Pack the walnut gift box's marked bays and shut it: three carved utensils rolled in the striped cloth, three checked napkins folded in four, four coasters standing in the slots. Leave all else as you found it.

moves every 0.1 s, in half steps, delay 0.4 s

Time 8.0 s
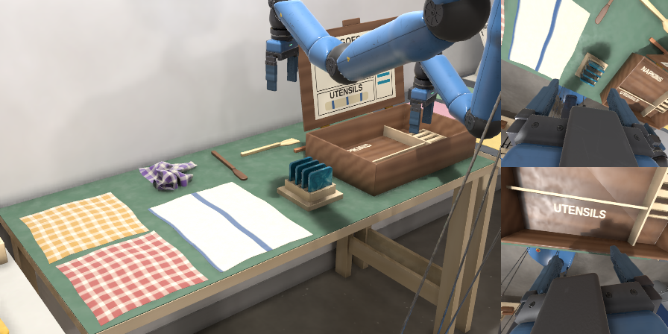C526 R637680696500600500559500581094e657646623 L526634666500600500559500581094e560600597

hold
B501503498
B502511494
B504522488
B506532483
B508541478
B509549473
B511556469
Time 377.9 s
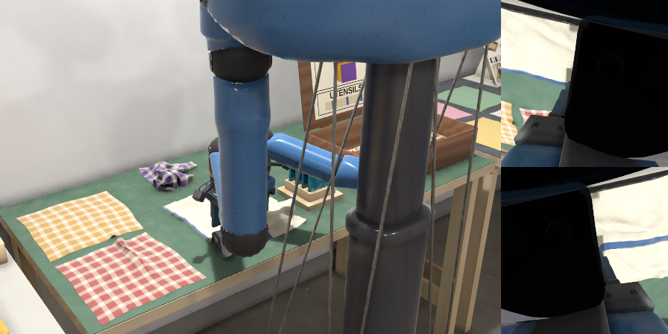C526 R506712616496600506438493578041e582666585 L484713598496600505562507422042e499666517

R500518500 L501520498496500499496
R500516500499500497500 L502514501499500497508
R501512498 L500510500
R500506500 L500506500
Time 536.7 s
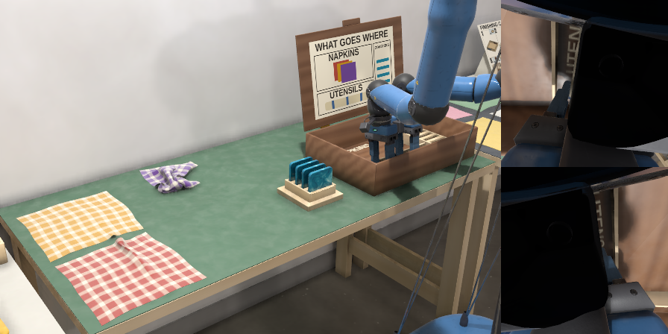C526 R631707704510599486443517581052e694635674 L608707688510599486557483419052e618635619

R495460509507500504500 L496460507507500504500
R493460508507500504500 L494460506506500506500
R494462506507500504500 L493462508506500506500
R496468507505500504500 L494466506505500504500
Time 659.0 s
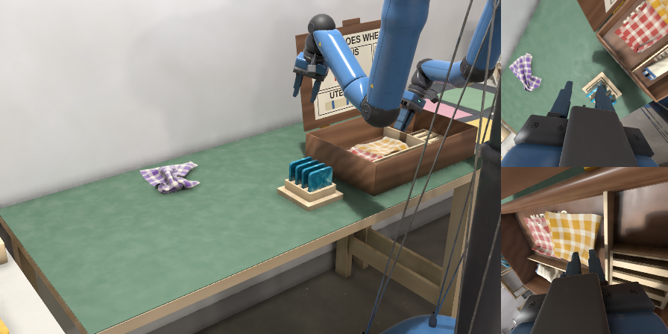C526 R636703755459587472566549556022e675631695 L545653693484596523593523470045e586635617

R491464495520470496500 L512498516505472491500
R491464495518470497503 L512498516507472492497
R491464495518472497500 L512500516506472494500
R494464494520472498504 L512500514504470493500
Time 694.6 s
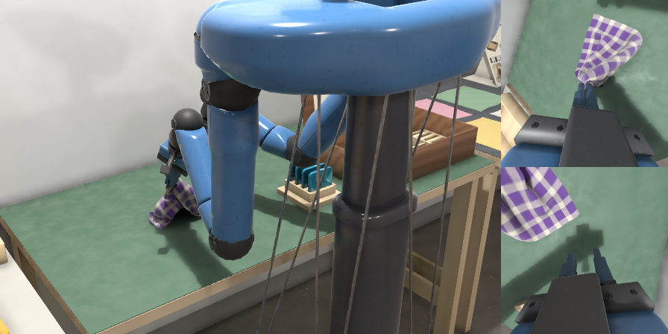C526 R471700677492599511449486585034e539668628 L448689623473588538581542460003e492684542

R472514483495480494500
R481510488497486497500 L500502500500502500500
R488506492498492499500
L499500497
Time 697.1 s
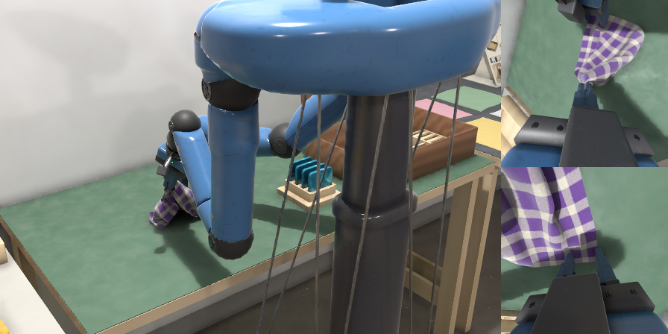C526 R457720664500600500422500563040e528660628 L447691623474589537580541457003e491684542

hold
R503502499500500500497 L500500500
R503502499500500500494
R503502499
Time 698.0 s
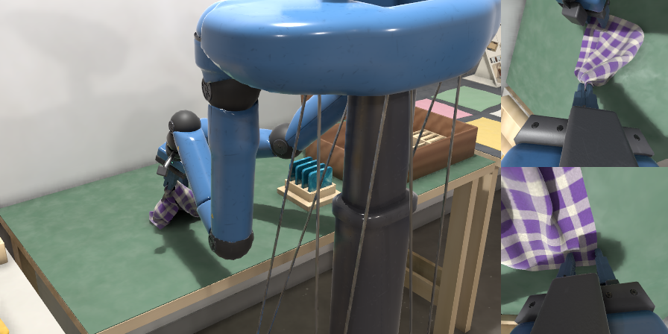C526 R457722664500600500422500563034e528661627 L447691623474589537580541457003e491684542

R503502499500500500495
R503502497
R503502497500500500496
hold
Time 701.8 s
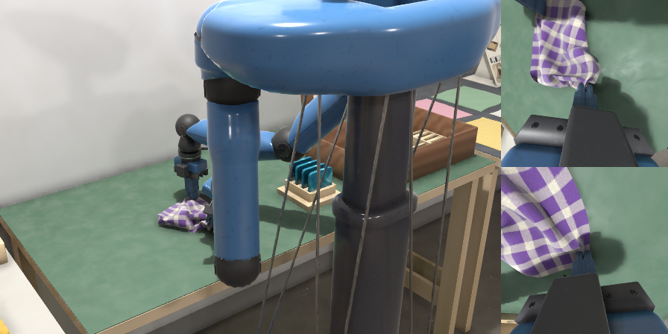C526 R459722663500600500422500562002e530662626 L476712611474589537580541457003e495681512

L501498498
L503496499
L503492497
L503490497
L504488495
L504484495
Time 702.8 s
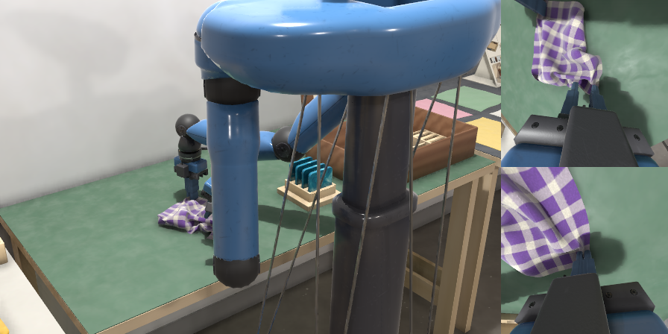C526 R459722663500600500422500562002e530662626 L477709609474589537580541457024e495680511

L478470497
L463478503496502499505
L449484509496504499500
L441488515496504501503
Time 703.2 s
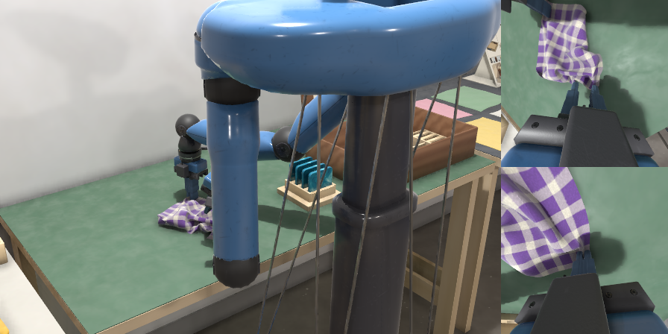C526 R459722663500600500422500562002e530662626 L477704608474589537580541457024e495680511

L438492517496504501500
L440494517496504499500
L439494515496502499500
L439492515496502501504
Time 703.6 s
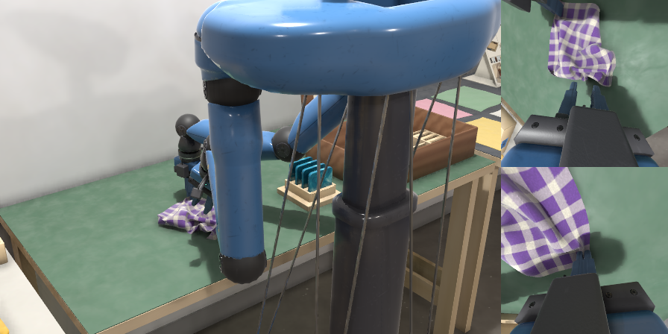C526 R459722663500600500422500562002e530662626 L468700609475590536580540454032e498682517

L442494520494504500500
L444498525492504498500
L447502528491504495500
L450504533489504495500
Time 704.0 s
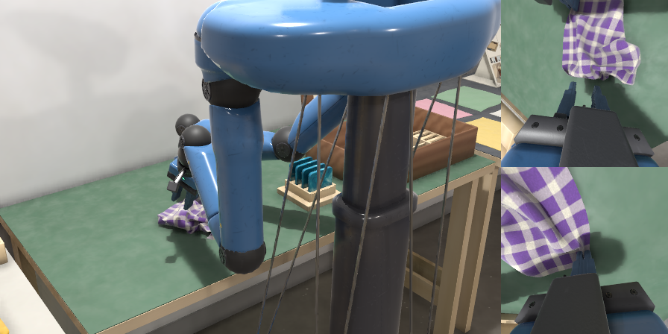C526 R459722663500600500422500562002e530662626 L455698613477591534579538451036e498683528

L451506535487504494500
L451506535487504494503
L451506535489504495500
L451506535489504495504
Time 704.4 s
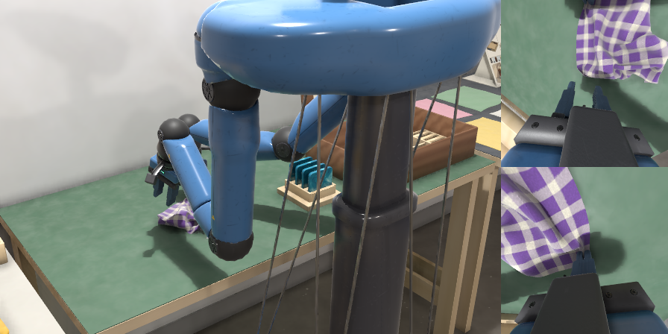C526 R459722663500600500422500562002e530662626 L443698618481594529578532446036e491684541

L457506531489504495500
L465504527491504495500
L475504520495504496500
L484502512496502499500
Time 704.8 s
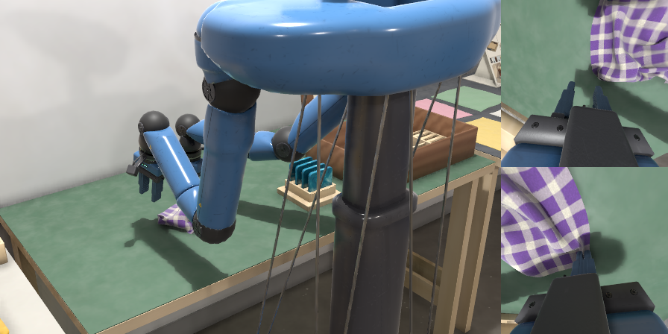C526 R459722663500600500422500562002e530662626 L432700626486597520577523441040e481681555

L492500506
hold
hold
hold
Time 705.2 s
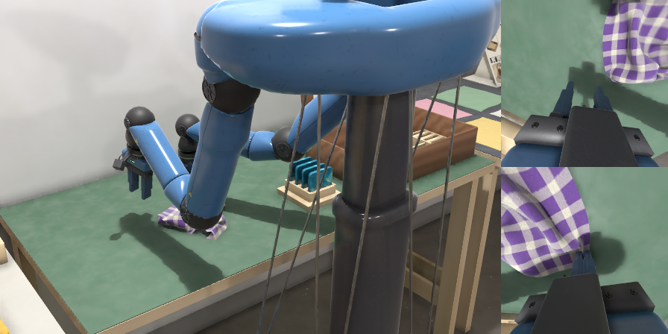C526 R459722663500600500422500562002e530662626 L425701632490598514576517437040e474677564

R502496501 L500494500
R502486501e503486499 L500484500e500484500
R500472500e500470500 L500472500e501470498
R501462498e500460500 L501462498e501462498
R501454498e501460498 L503452499e499458502
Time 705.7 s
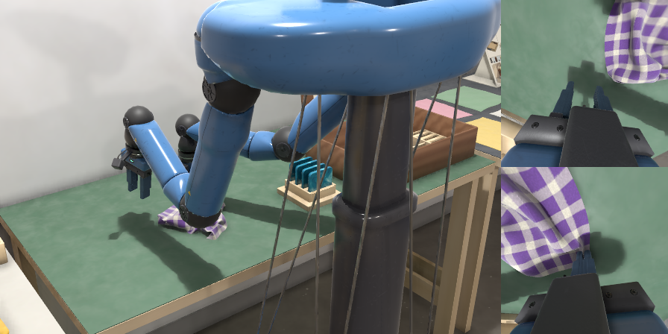C526 R459722663500600500422500562002e530662626 L424701632490599514576517437040e473677565

R500448500e500460500 L502446501e497456503
R500452500e500460500 L500454500e497458501
R500458500e500460500 L500460500e500460500
R500460500e500460500 L500462500e500460500
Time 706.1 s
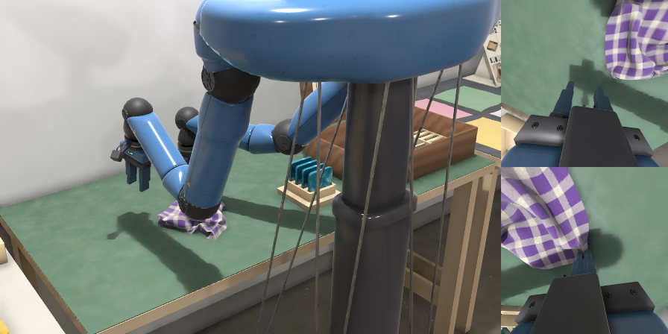C526 R459715663500600500422500562002e530657626 L424694632490598514576517437040e473671565

R500460500e500460500 L500458500e500460500
R500462500e500460500 L501460498e500460500
R500460500e500460500 L501460498e500460500
R500460500e500460500 L500462500e501460498
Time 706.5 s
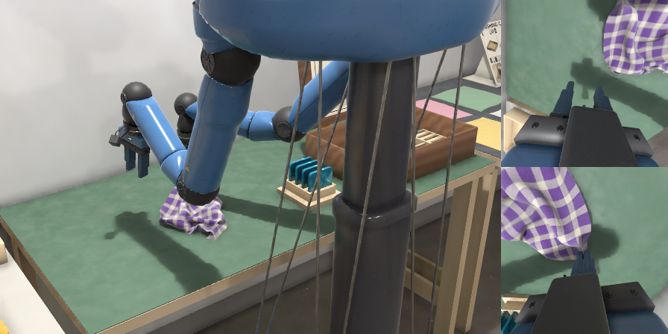C526 R459705663500600500422500562002e530648626 L424684632490598514576517437040e473662566

R500460500e500460500 L500462500e500460500
R500460500e500460500 L500460500e500460500
R500460500e500460500 L500460500e500460500
R500458500e500460500 L500458500e500460500
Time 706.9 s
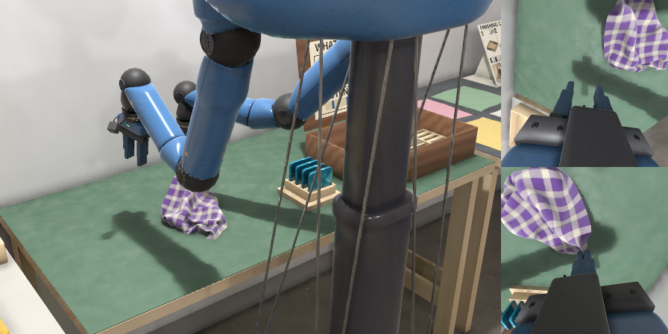C526 R459696663500600500422500563002e530639626 L424675632490598514576517437040e473653566

R501462498e501462498 L502462501e501460498
R501462498e503462499 L502460501e501460498
R502460501e500460500 L501460498e500460500
R502460501e500460500 L500462500e501460498
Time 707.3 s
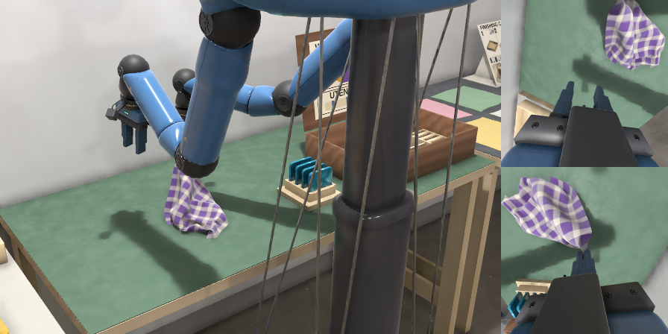C526 R459687663500600500422500563002e530630626 L424666632490598514576517437040e473644566

R500468500e500460500 L500470500e501462496
R500480500e500468500 L500478500e503470497
hold
hold
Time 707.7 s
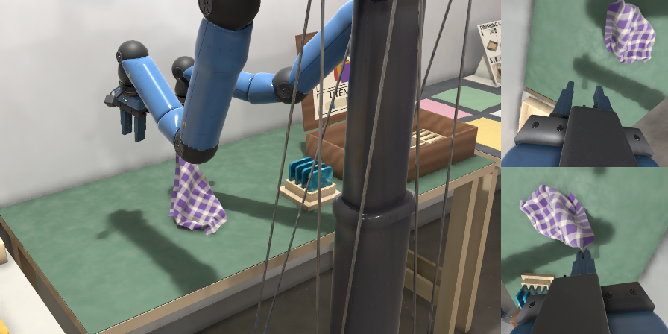C526 R459678663500600500422500563002e530622626 L424657632490598514576517437040e473635566

R500498500
hold
hold
hold
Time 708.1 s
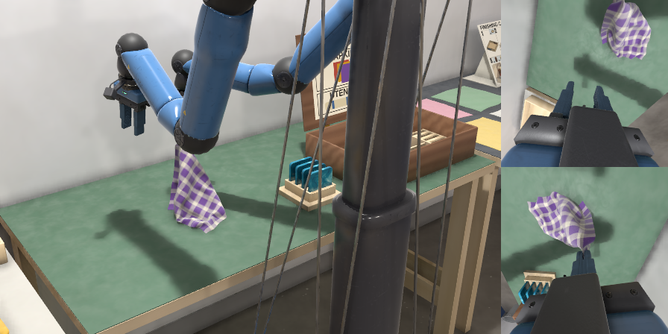C526 R459675663500600500422500562002e530615626 L424654632490598514576517437040e473629565

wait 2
R503494499502500501500 L501500496503500497500
R505488497503500503500 L502504494504500495500
R508480496505502504500 L503508490507500492500
R512470495507504504500 L506510487510500486500
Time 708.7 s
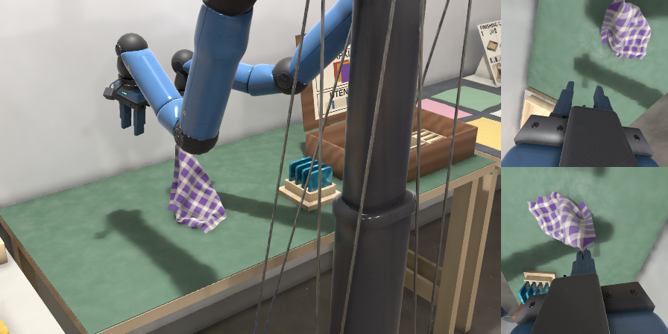C526 R459675663500600500422500563002e530615626 L424654632490598514576517437040e473629565

R517464493506504506500 L507512483514498483500
R517460493508504507500 L508514481514498481500
R517458493510504507500 L508516480515498479500
R517458493510506507500 L506518481515498479500
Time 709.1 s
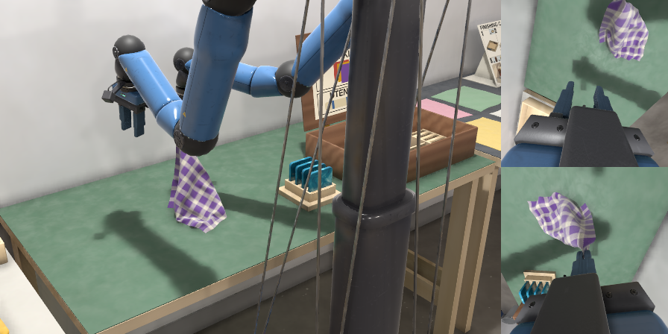C526 R460672662498600502422497563002e532617625 L424655631494598517577516438040e473630564

R517458493510506507500 L506516481517500480500
R517458493508504507500 L506516481517500480500
R519458493508504507500 L506514481515498479500
R519456493510504507500 L508514481515498479500
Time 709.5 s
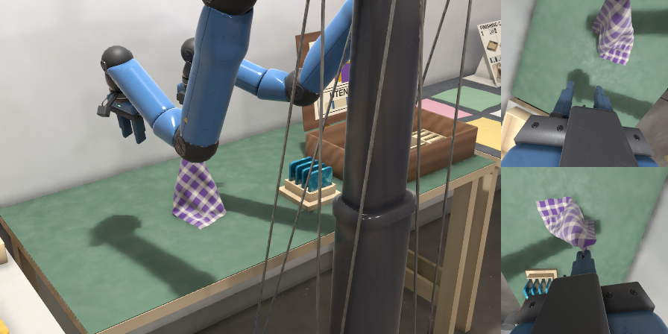C526 R463664661493599509425489565002e538622621 L426658627507596527580511440040e473632558

R519458493510504507500 L508516481515498479500
R519460493510506509500 L510516482516500482500
R519462493510506509500 L511518485518500483500
R519462493510504509500 L512518487519500485503
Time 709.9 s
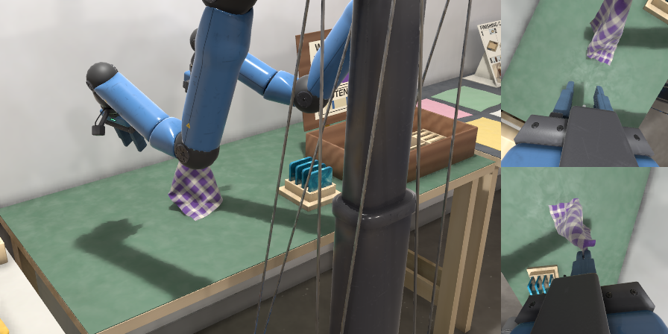C526 R467654659488598517428480567002e542625618 L427662623522590539581505442040e474633553

R519462491512504510500 L516520490519502485500
R521462494511506512500 L518520491519502485505
R521464494511506512500 L518520491521502486500
R521464492512506510500 L518520491521502486507
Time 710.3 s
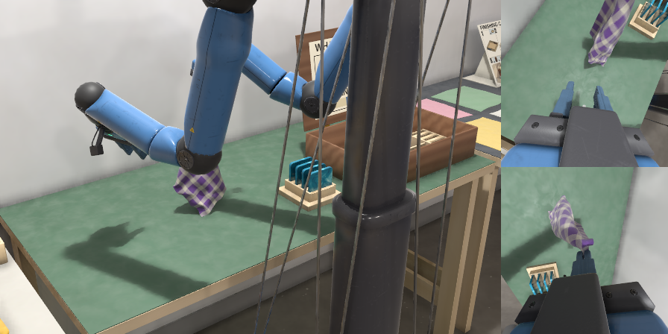C526 R471645658482595525433470567002e546628615 L429665619534580549582500443040e476634548

R521464492512506510500 L516520490521500486500
R521462494511506512500 L516520490521500486500
R521464492511506512500 L516520490519502487500
R521464492511504512500 L516520490519502487503
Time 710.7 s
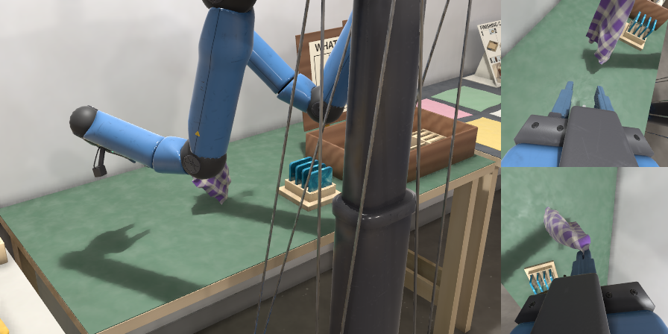C526 R476637656475591534438458567002e551630612 L433670617543567560581500442045e478635545

R519466493510504509500 L516518490519502487500
R516472495508504507500 L513514491516500488500
R511480497506504506500 L508510494511500493500
R507488498 L503506497506500495500
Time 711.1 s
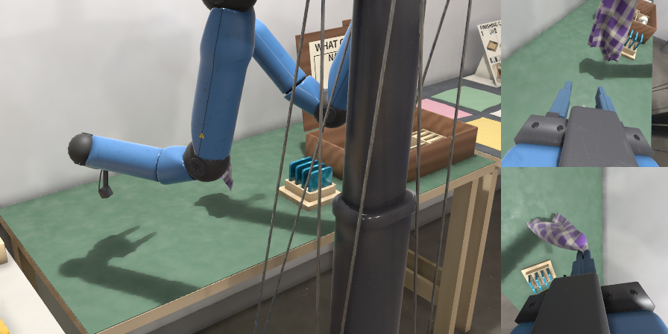C526 R481629654469585542445448565002e555632609 L436675615550552569581500441047e479635543

L503502499
hold
L500500500
hold
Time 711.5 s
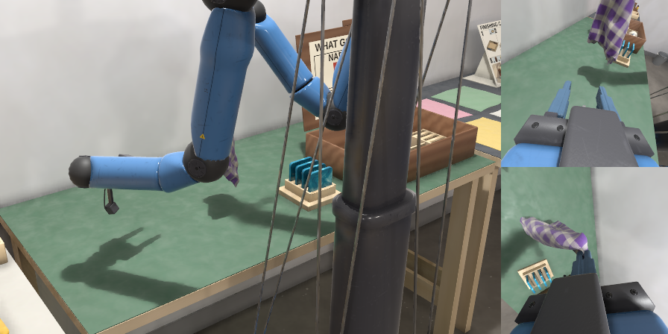C526 R484623653465580549451440563002e557633607 L439678613555539574580500441050e479635542

hold
hold
hold
hold
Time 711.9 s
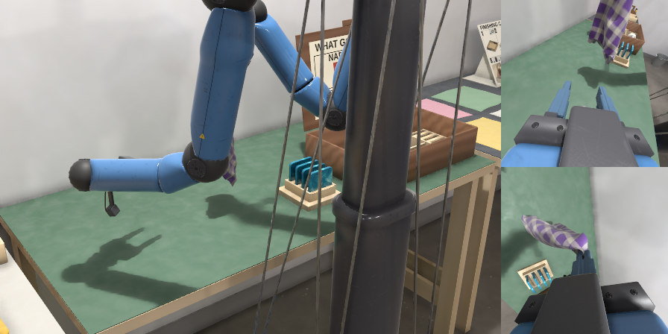C526 R484622653465580549451440563002e557633607 L439678613555537575580500441050e479635542

hold
hold
hold
hold
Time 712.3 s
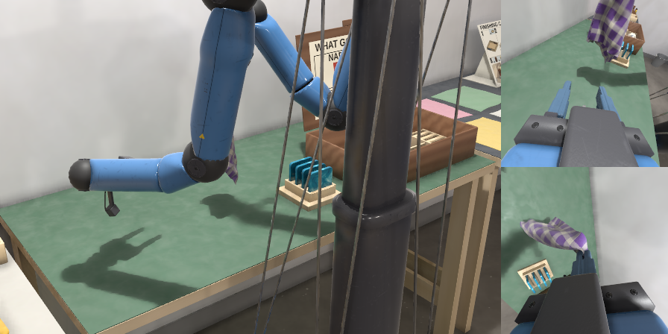C526 R484622653465580549451440563002e557633607 L439678613555537575580500441050e479635542

hold
hold
hold
hold
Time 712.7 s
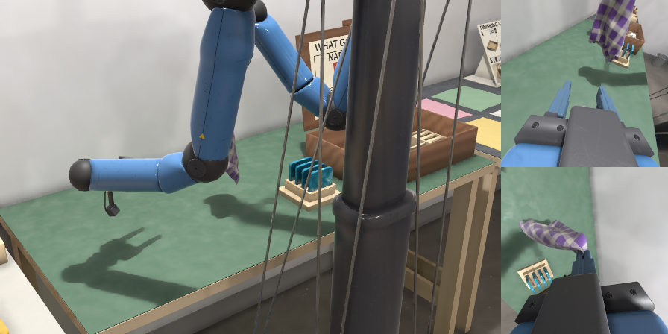C526 R484622653465580549451440563002e557633607 L439678613555537575580500441050e479635542

hold
hold
hold
R495500503 L497498497497502501500
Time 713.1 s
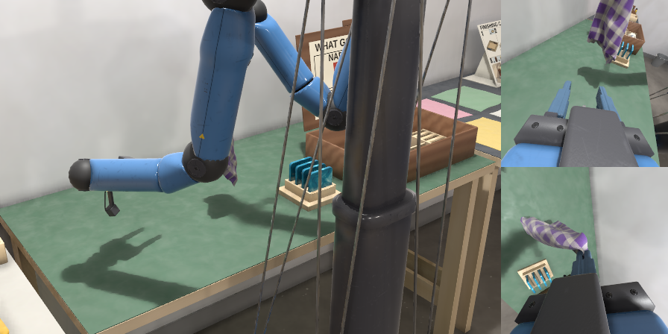C526 R484622653465580549451440563002e557633607 L439678613555537575580500441050e479635542

R486500506502500501500 L492498493494502505500
R474502511502498501500 L485496487489502509500
R464502514 L479494481483502514500
R455504517503498499500 L470494476480502517500
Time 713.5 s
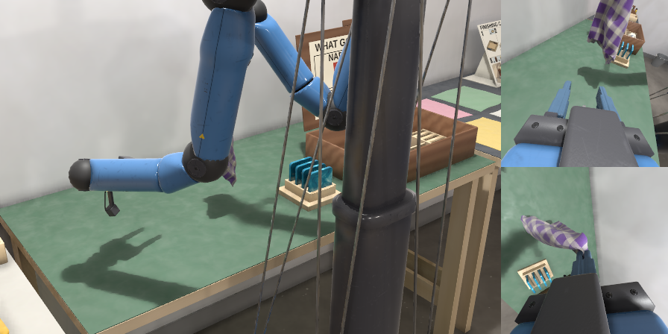C526 R484622653465580549451440563002e557633607 L439678613555537575580500441050e479635542

R448506520 L466492473478502518500
R445504521502496501500 L466490473475504520500
R447504523502496501500 L466492473473504519500
R447506521 L468492474476504518500
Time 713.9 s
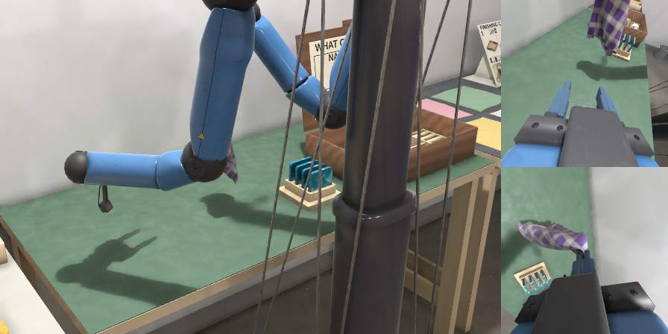C526 R479623655465580549450440562002e554632608 L436677610553547570580500439050e478635542

R447506521503498499500 L470494474478504518500
R447504521503496499500 L477498480480506523500
R447506521502496501500 L484504485484510524497
R450510520502496501500 L491508487488512526500
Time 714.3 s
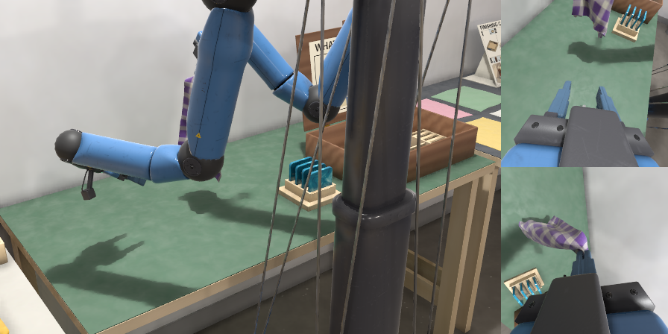C526 R467624660465579550449439560002e546629611 L428676604547566559578501437050e476635543

R451512523504496499500 L493508489490514526500
R453516523504496499500 L493508489488514526500
R453520523504494499500 L493508489488512526500
R452522525504494499500 L493508489490512526500
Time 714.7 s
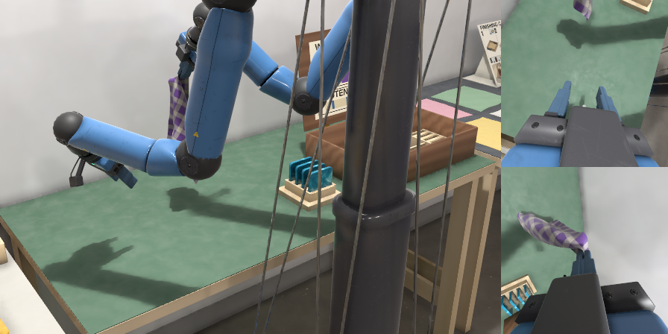C526 R455626665465579550447439559002e539624614 L423676600537581546574504433050e476634544

R454524526504494499500 L491508489490512526497
R456524526504494499500 L493508489487514527500
R459524523504496499500 L493506489487514527500
R468526515503496497500 L492506491490512526500
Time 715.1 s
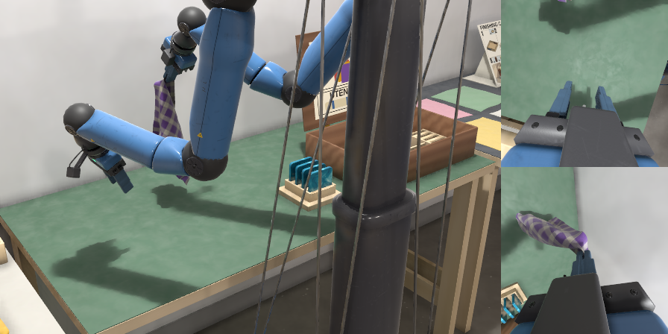C526 R444630671464578551444438555002e533620617 L421677597524591535566512425047e479635544

R482532505501494496500 L490506491490512526500
R502536492499494496500 L492506491490512524500
R520538483498494493500 L494504492492510520500
R531538474497496495500 L496502492494506513500
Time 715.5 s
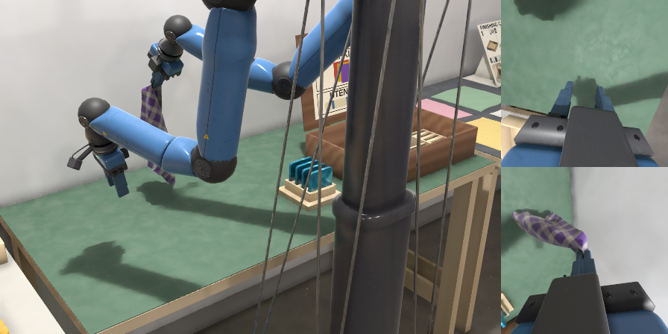C526 R435635676463577552441437551002e527616619 L419679595507596525554518418044e484636542

R537536469495500496500 L499502496498504508500
R539534468494500494500 L500500500499502504500
R539530468494500494500
R539530468495500496500
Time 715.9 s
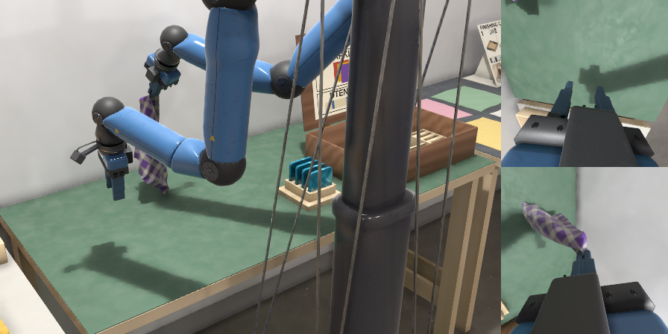C526 R434643675464579550436440549002e528616619 L417681593492598519544520412044e489636540

R539532468495500496500
R539530468495500496500
R541530469495500496500
R542530467
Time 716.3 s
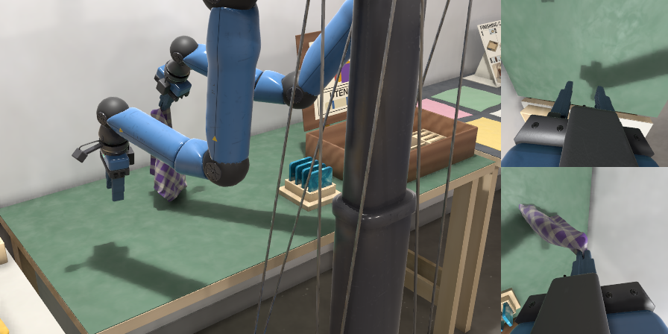C526 R442651668467582547434444551002e535622615 L417681593489598517541521411044e490636540

R542530467497500497500
R539530468495500496500
R539530468
R539530468497500497500
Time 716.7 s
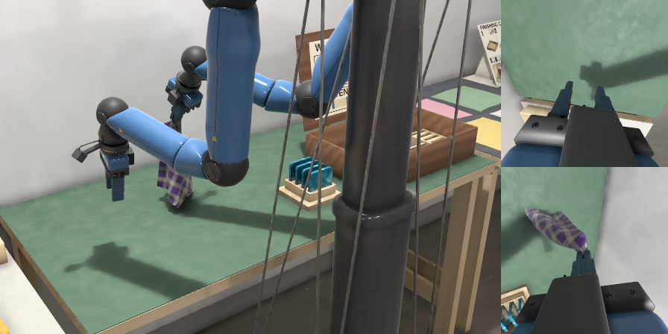C526 R451657661469584544433448553002e543627612 L417681593489598517541520411044e490636540

R541532469497500497500
R541530469495500496500
R540530466
R539530468
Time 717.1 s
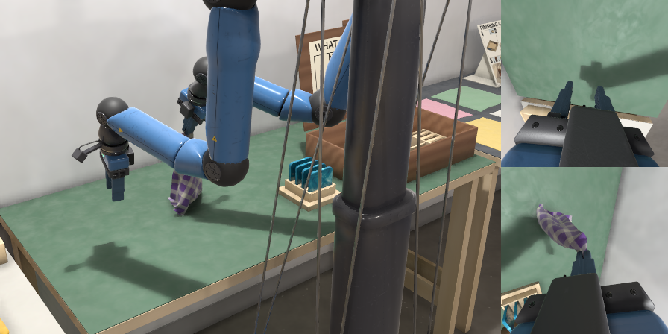C526 R460664654470586541432450554002e552631608 L417681593489598517541520411044e490636540

R539530468498500499500
R539530468
R539530468499500497500
R539530468
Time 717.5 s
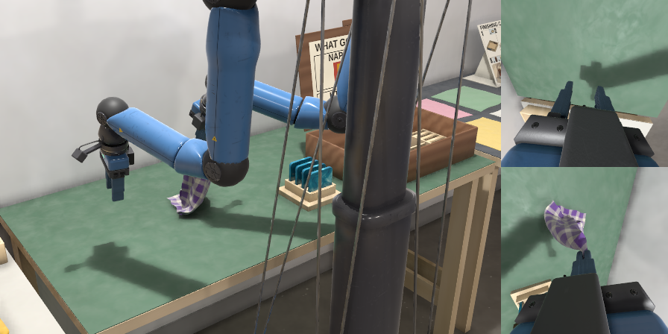C526 R469671647472588539431454556002e561634604 L417681593489598517541520411044e490636540

R539530468498500499500
R539530470
R539528468
R536526471
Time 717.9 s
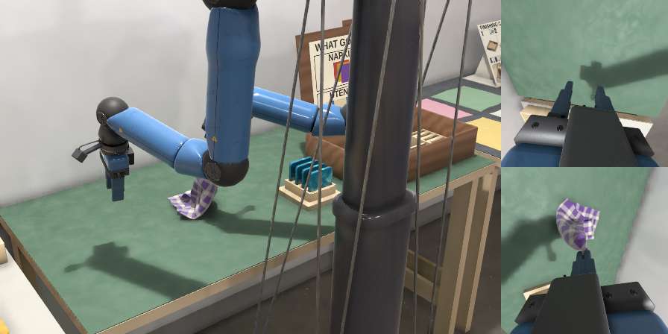C526 R477678640473588538431455556002e571636601 L417681593489598517541520411044e490636540

R530522476
R522516484499500497500
R512510489
R506504495
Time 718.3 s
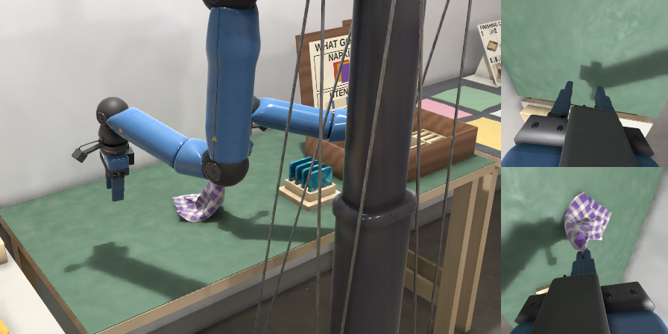C526 R486684633473589538431455556002e581637599 L417681593489598517541520411044e490636540

hold
R500500500
hold
hold
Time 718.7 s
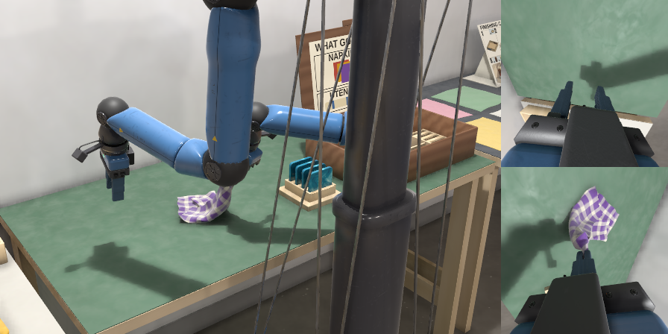C526 R491688629474589537430456557002e586637599 L417681593489598517541521411044e490636540

hold
R499492504500498500500 L501500503501498498500
R496482507503494499500 L505498506502498494500
R493468510505490497500 L510496509504496489500
R491454514506486495500 L514496515507494483500
R490444520507482492500 L517496518509492478500
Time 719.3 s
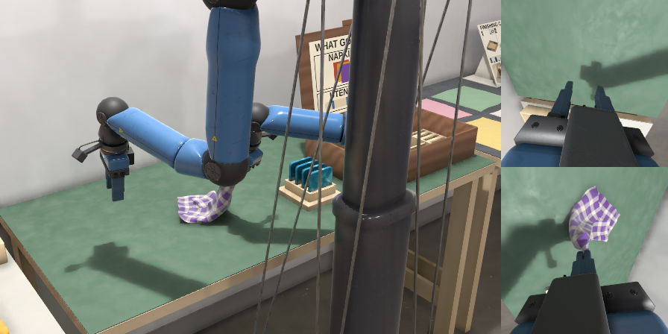C526 R491688628474589537430456557002e586637599 L417681593489598517541520411044e490636540

R487436521509480490500 L519496520508490475500
R487434523509478492500 L520494523508490473500
R487434523509478492500 L521494521510490474500
R489436522509478492500 L520492523510490474500
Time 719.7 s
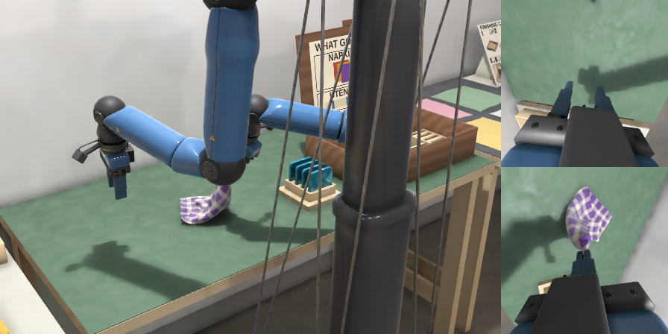C526 R490682631473589538425456550002e585637599 L419680595496598520546520413044e488636541

R490440520509478492500 L521492521510490474500
R495450517511480491500 L520492523510490476500
R497456516511480491500 L520492523508490475500
R500460513511480491500 L520492523510490474500
